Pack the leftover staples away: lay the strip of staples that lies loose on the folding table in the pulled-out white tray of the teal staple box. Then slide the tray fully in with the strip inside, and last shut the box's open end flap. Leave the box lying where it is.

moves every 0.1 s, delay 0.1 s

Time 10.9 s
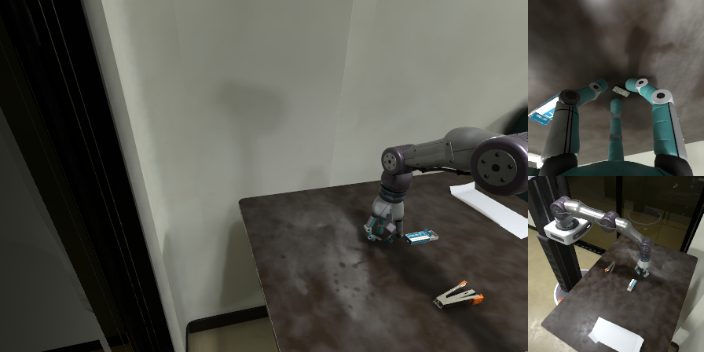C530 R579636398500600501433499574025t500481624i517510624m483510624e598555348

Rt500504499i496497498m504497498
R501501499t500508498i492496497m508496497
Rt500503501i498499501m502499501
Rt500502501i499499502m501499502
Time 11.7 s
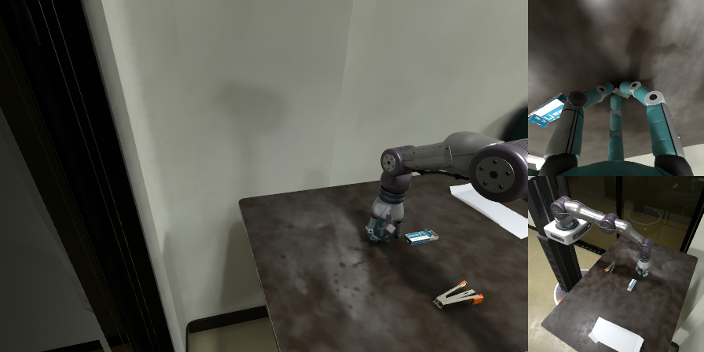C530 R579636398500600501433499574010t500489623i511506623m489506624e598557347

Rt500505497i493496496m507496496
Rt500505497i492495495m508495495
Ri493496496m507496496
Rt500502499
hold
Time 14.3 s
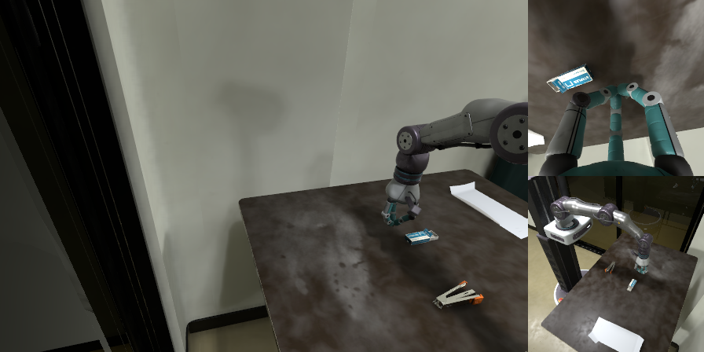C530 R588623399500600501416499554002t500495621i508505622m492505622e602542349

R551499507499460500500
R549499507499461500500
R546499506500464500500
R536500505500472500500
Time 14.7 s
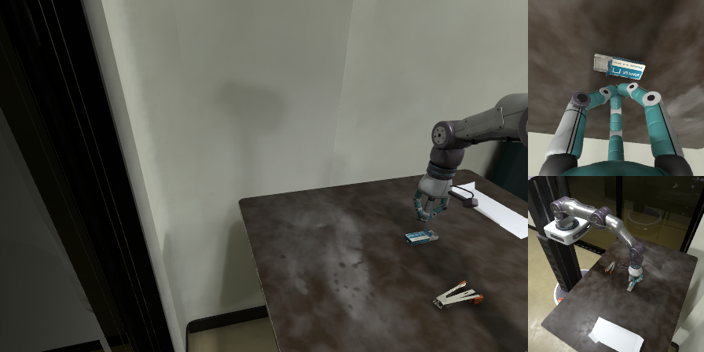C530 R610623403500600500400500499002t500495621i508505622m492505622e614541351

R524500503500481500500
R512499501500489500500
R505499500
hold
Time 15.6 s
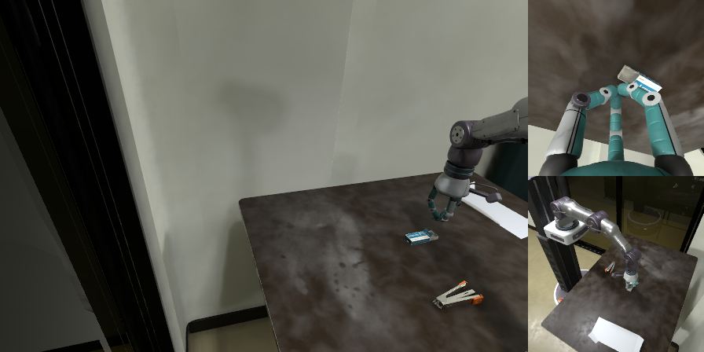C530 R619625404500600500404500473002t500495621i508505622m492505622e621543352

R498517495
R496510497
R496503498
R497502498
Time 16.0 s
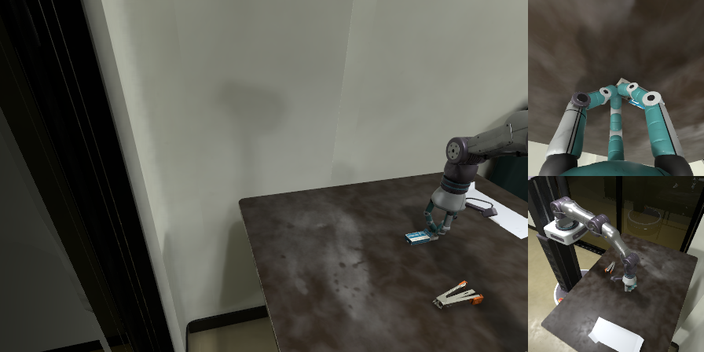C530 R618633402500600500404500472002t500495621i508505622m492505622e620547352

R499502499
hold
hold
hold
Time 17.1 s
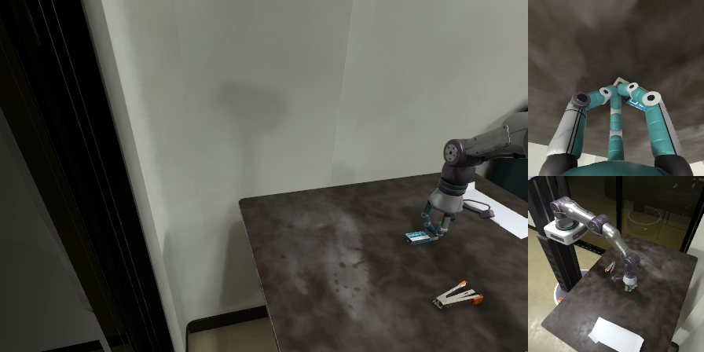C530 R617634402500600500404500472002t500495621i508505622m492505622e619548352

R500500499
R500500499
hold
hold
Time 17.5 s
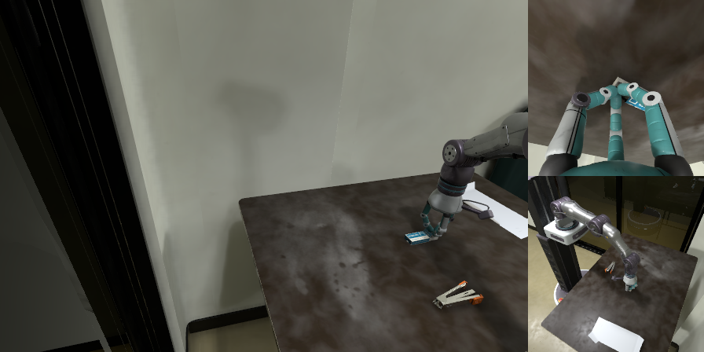C530 R616634402500600500404500472002t500495621i508505622m492505622e619548352

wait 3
Rt500499500i496498498m504498498
Rt500495501i500500499m500500499
Rt500491502i504502501m496502501
Rt500492502i505503501m495503501
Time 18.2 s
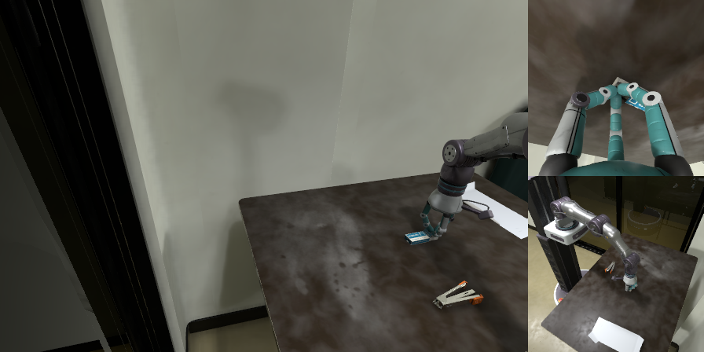C530 R616634402500600500404500472004t500492622i508505622m492505622e619548352

hold
Rt500496501i504502501m496503501
R502499499t500496500i503502500m497502500
hold
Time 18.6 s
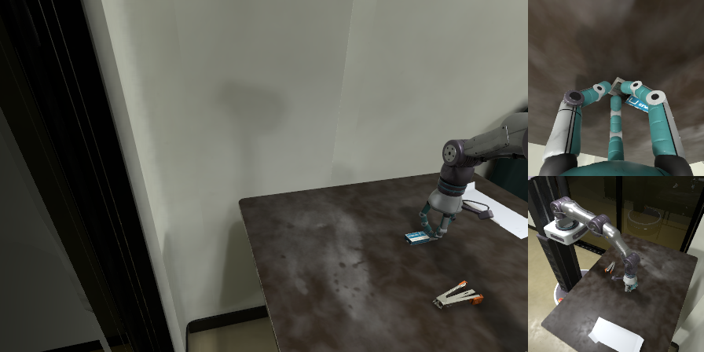C530 R616634402500600500404500472016t500485623i513507623m487507623e619548352

hold
Rt500497500i503502500m497502500
R502496500t500496500i504502500m496502500
R505491500
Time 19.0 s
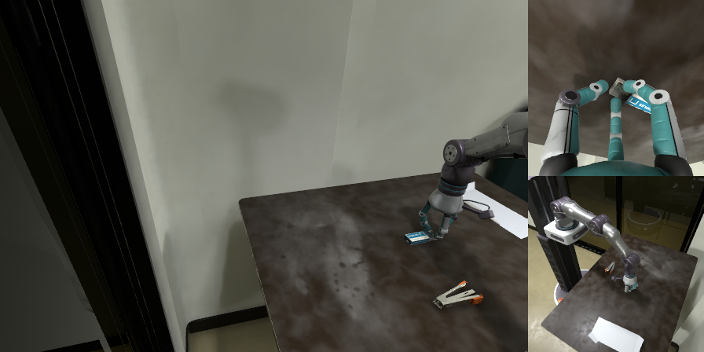C530 R617634402500600500404500472024t500481623i516509623m484509623e619547352

R503489497500496500500t500486500i513507500m487507500
R499489494500490500500t500492500i506503500m494503500
R493492489500483500500t500488500i511507500m488507500
R488497484500478500500t500481500i518510500m482510500
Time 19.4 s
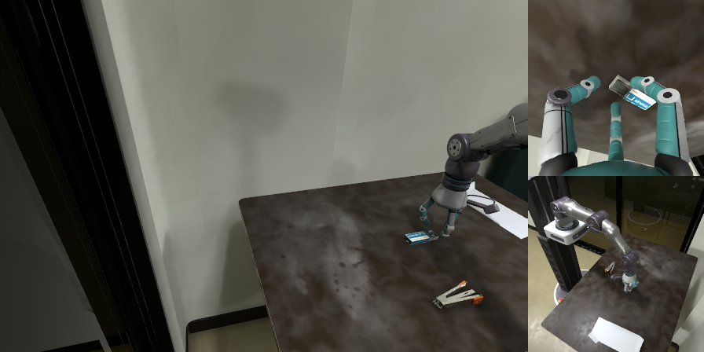C530 R617629400500600500407500462044t500470623i524514623m476514623e620542352

R486500483500478500500t500471500i527515500m473515500
R487502484500479500500t500478500i523513500m477513500
R491502488500484500500t500485499m486508499
R494500492500489500500
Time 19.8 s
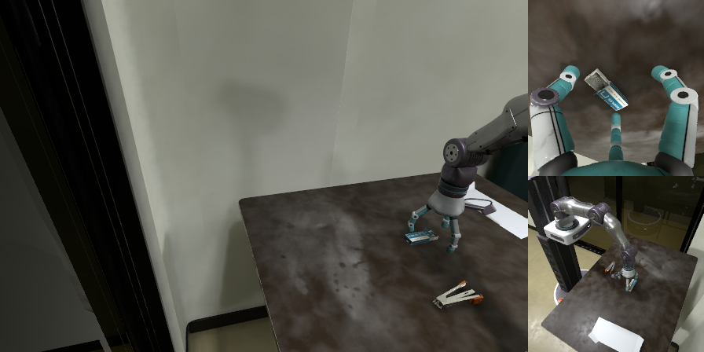C530 R611630394500600500424500435102t500442624i550529624m450529624e616535351

R497500495500494500500
Rt500499500
hold
hold
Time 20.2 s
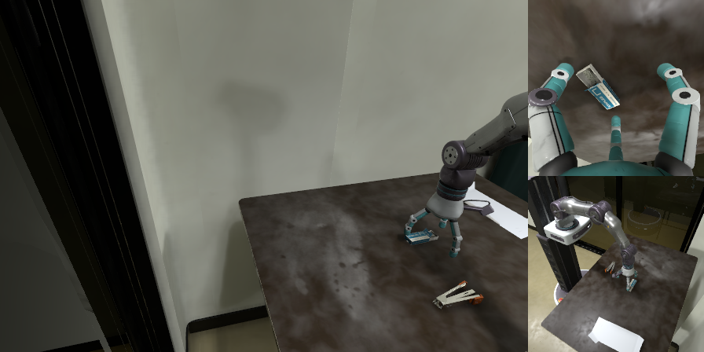C530 R610630392500600500429500429110t500438623i553531623m447531623e615534350

hold
R500506499
R500512499500499500500
R500513499
R501510500t500503500i499500500
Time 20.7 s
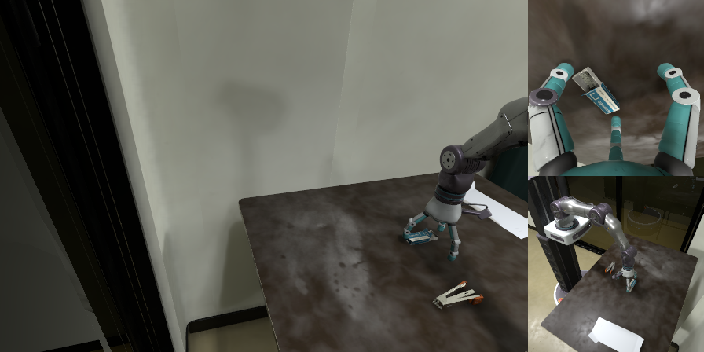C530 R610633392500600500430500429110t500438623i553531623m447531623e615536351

R501506500t500506501i495497501m506497501
R501501501t500505500i497498500m504498500
R500500501i497498500m504498500
R500500501t500502499i498499499m503498499
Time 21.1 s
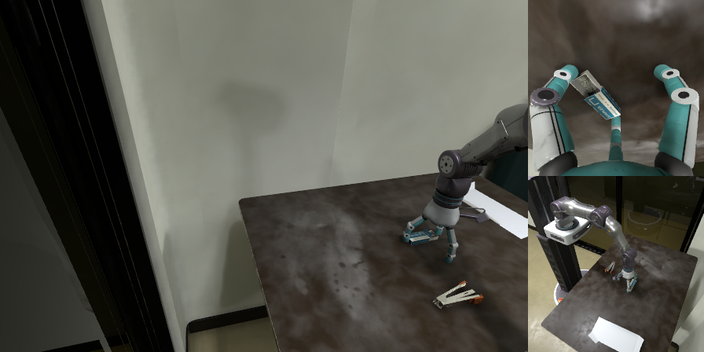C530 R610636392500600500430500429101t500443624i550529624m451528624e615539351

R499500501i497498500m503498500
R498499500t500502500i497498500m504498500
R497499500t500503500i496498500m505497500
R497499501t500509501
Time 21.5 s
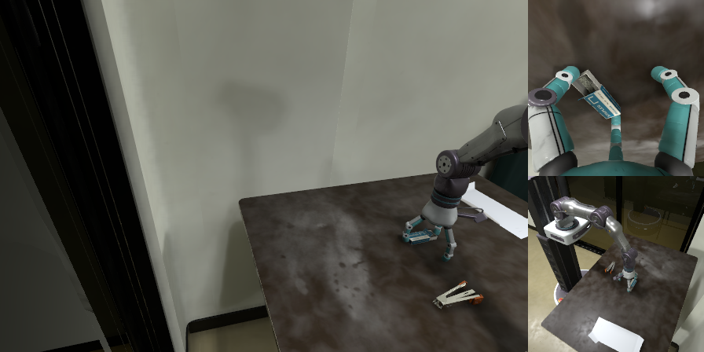C530 R609636393500600500430500429094t500445623i547527624m454526623e614539351

R497500501t500504500i497498500m504498500
R497500500t500508500i496498500m504497500
R497499500t500507500i496498500m505497500
R498499500t500508500i492495500
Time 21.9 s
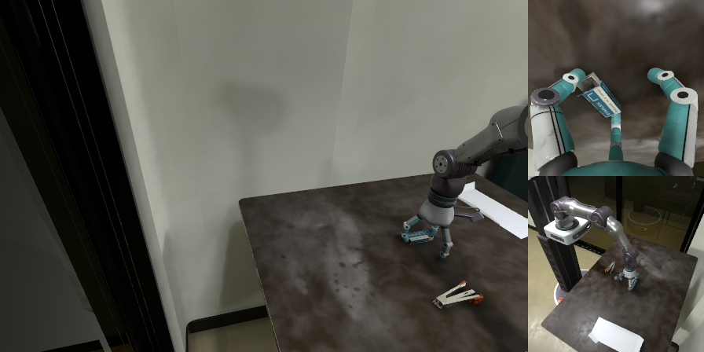C530 R607636393500600500430500429082t500453623i543525623m459524623e613540351

R498500500t500506500i496498500m504497500
R497500500t500506500i492495500m504497500
R497500500t500505500i496498500m504497500
R498500500i496498500m504497500
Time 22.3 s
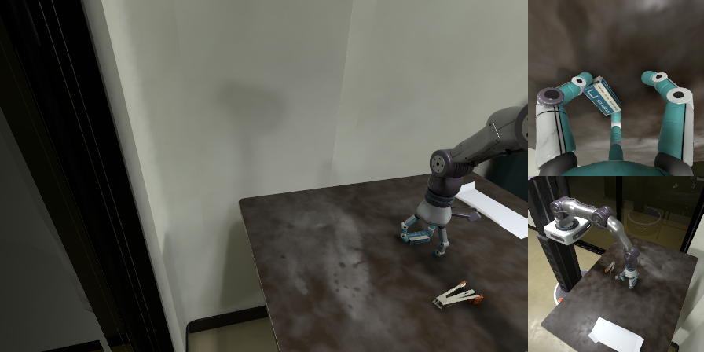C530 R605636394500600500430500429068t500461623i535520623m464521623e612541351

R499499500t500501500m503499500
R500499500t500504499i494496499m507496499
Rt500509498i490494498m512493498
Rt500509498i489494498m513493498
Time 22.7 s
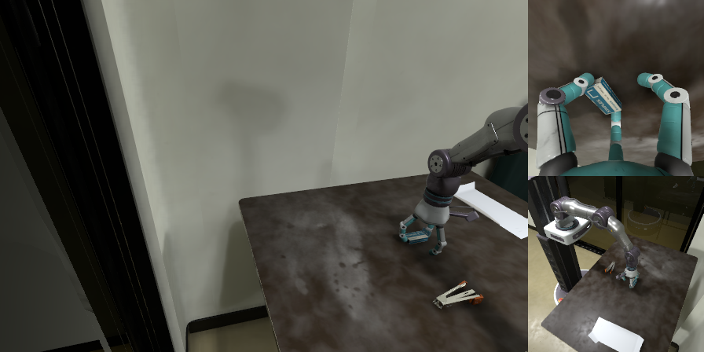C530 R605636394500600500430500429062t500463623i531518623m465520623e612541351

Rt500511498i491495497m514492497
Rt500507499i497498499m511494498
Rt500504500i501501500m507496499
R500499499t500501500i502501501m503499500
R500499498500501500500t500499500i502501501m499500500
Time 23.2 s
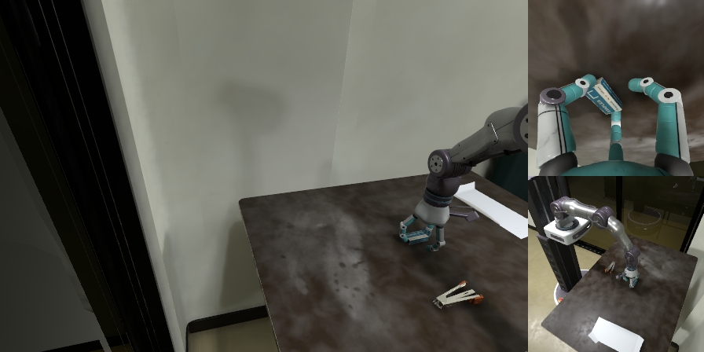C530 R605636394500600500430500429053t500465622i522513621m466520623e612541351

R501499498t500497500i504502501m498501500
R503499498t500499500i502501500m500500499
R504498498t500498500i503502500m499501500
R503496498t500490500i513508501m492504500
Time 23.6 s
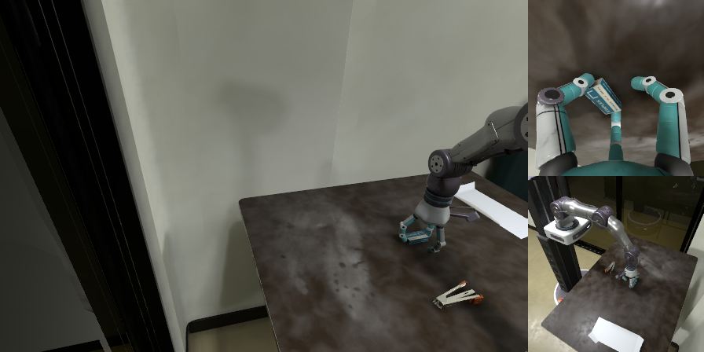C530 R605636393500600500429500430059t500462622i525515622m464521623e612540351

R502492499t500488500i514508501m491505500
R502489499t500496501i509505501m497502500
R503489500m504498500
R502489501t500506500i497498500
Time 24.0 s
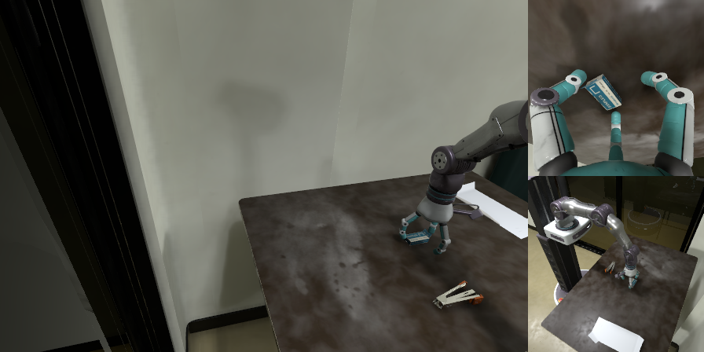C530 R606633393500600500429500430080t500453623i537521623m457525623e612537351

R501491502t500505500m504497500
R500494502t500510500i496497500m509495500
R499497502t500505500i496497500m510494500
R498499502t500505500i496498500m509495500
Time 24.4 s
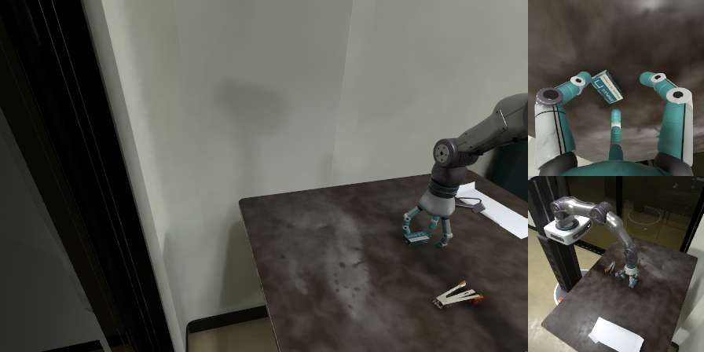C530 R606629394500600500429500430068t500460623i534520623m463521623e612535350

R498500501t500505500i496498500m504497500
R499501500i496498500m503498500
Rm504498499
Rt500506499i491495499m509495498
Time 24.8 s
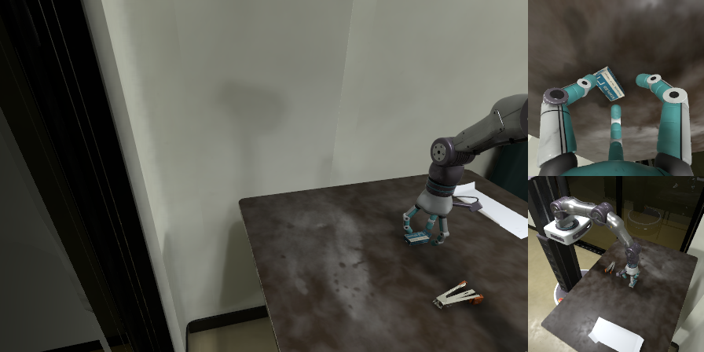C530 R605629395500600500429500430054t500467623i530517623m471517623e612536350

Rt500502500i498499500m502499500
Rt500499500m498501501
Rt500498500
hold
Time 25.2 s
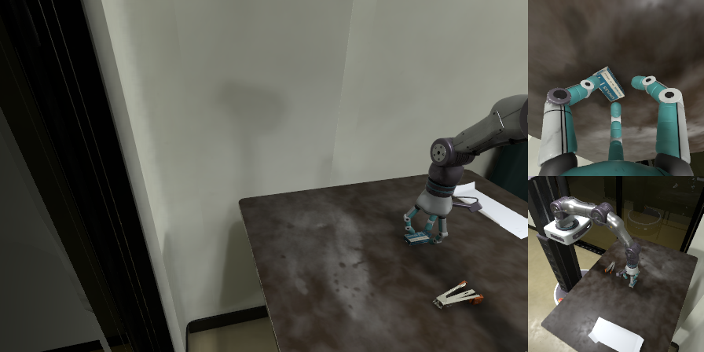C530 R605630395500600500429500430046t500470623i526515623m475514623e612537350

hold
hold
R501502499
R501505498t500499500
R501506498
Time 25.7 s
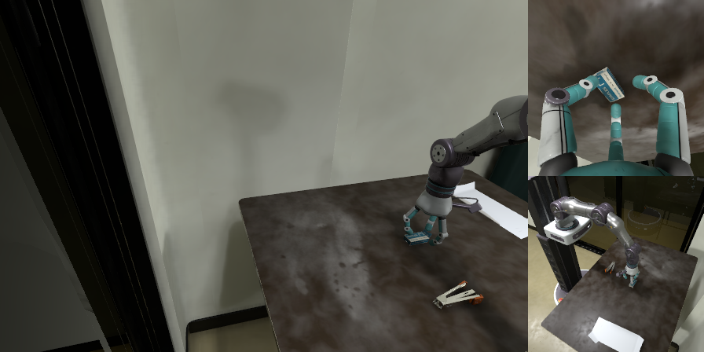C530 R605630395500600500429500430049t500469623i527516623m473516623e612537350

R501505499t500498500i502501500m498501500
R502503499t500498500
R502502499t500496500i504502500m496502500
R501501498
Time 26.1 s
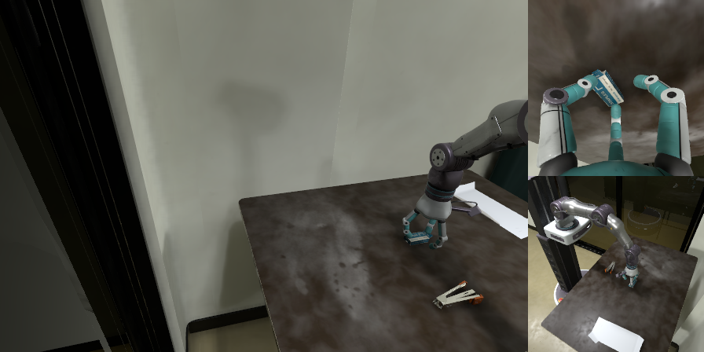C530 R605632394500600500429500430052t500467623i528516623m472516623e612538351

R501501498t500495500i505503500m495503500
R501501498
R500502498t500496500i504502500m496502500
R500502498
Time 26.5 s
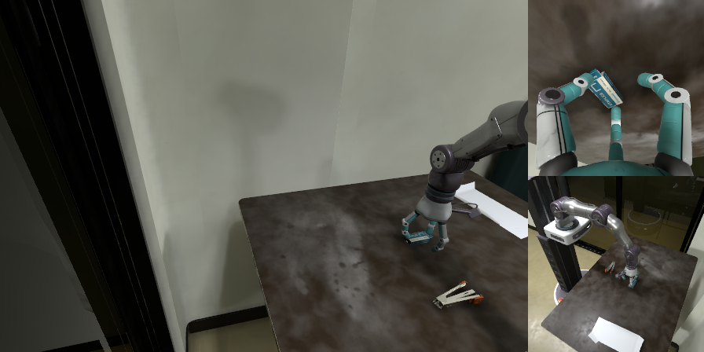C530 R605633394500600500429500430064t500461623i533519623m467519623e612539351

R500503498i502501500
R500505498
R500505499t500501500i499499500m501499500
R500503500t500505500i494496500m506496499
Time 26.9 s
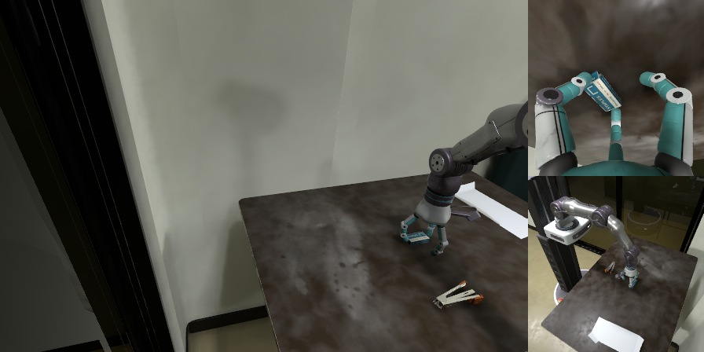C530 R605635393500600500429500430067t500460623i535520623m465520623e612540351

R499501501t500509499i489494498m511494498
Rt500509499i489494498m511494498
Rt500509499m511494498
Rt500507499i499499500m508495499
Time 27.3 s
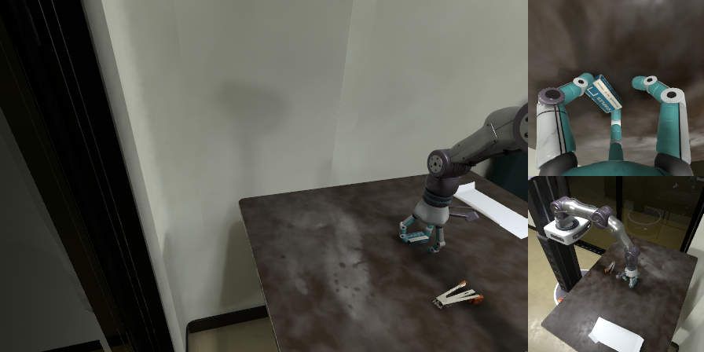C530 R604636394500600500429500430056t500462623i525514621m468519623e611541351

Rt500505499i503501501m506497499
Rt500504500i504502502m505497500
Rt500503500i504503501m504498500
R501500499t500503500i502501500m503498500
R502500498t500501500i499500500m501499500
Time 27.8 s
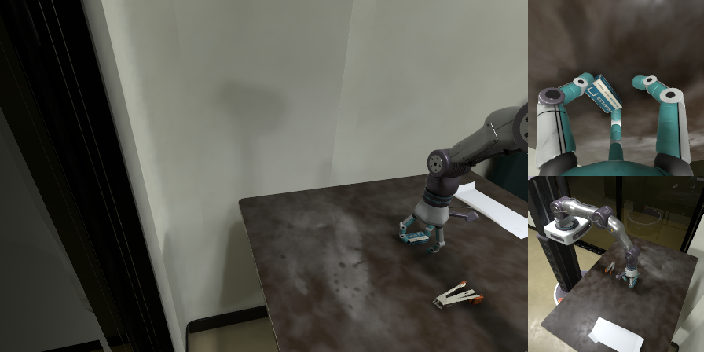C530 R604636394500600500429500430058t500462623i527516623m467519623e611541351

R503499497t500499500m499501500
Rt500496500i501501500m497502500
R502497497t500499500i500500499m500500499
R501489497t500498500i502501500m498501500
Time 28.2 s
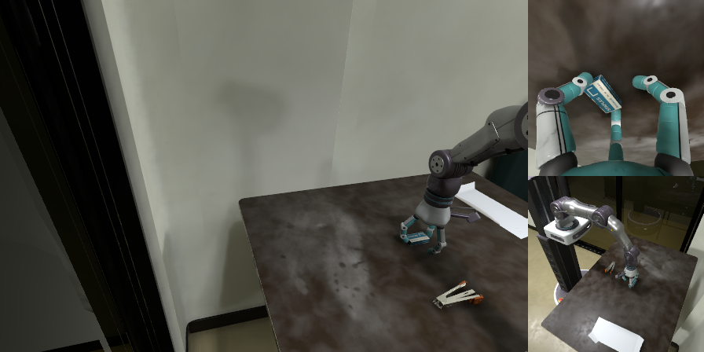C530 R605636393500600500429500430060t500460623i527515623m466520623e612540351

R501479497t500489500i515509501m490506500
R502469493t500488500i518510501m489506500
R503463488
R503467488
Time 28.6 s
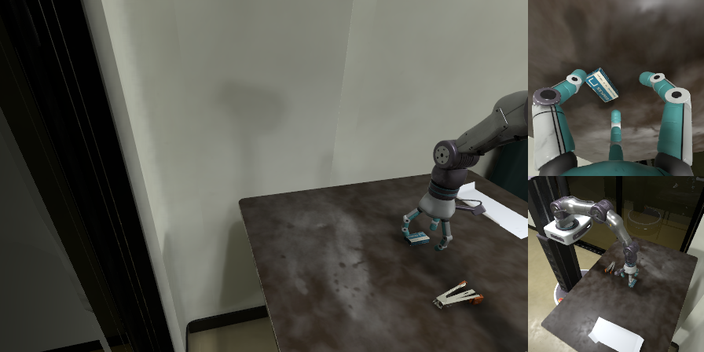C530 R605627391500600501429500430081t500450623i538522624m458524623e612531349

R502475491
R502487495i502501500
R501496498
hold
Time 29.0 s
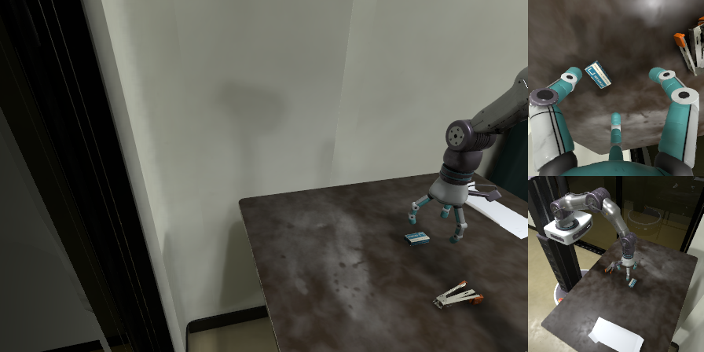C530 R606617387500600501429500430091t500447623i545526623m455526623e612521346

hold
hold
hold
hold
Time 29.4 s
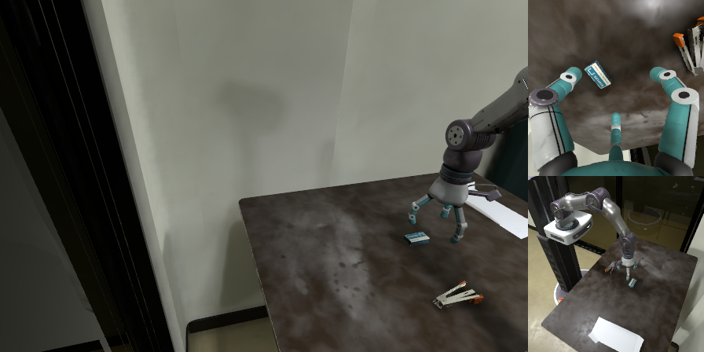C530 R606617388500600500429500430092t500447623i546526623m455526623e612521346

hold
hold
hold
hold
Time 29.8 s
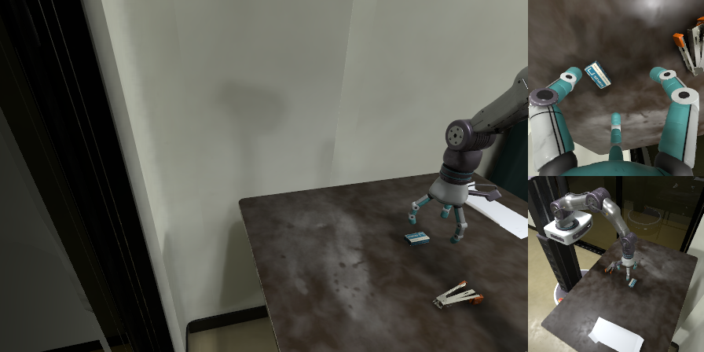C530 R606617388500600500429500430092t500447623i546526623m455526623e612521346

hold
hold
hold
hold
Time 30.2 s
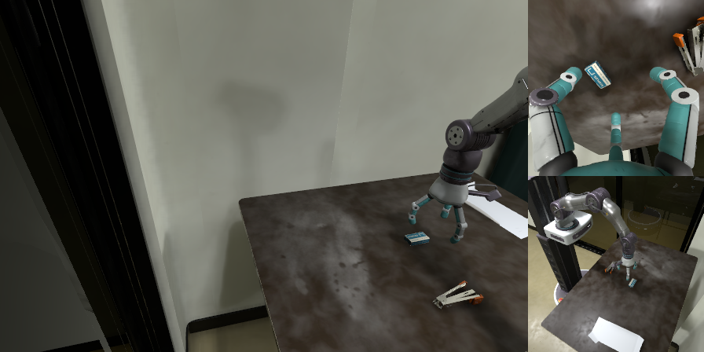C530 R606617388500600500429500430092t500447623i546526623m455526623e612521346

done
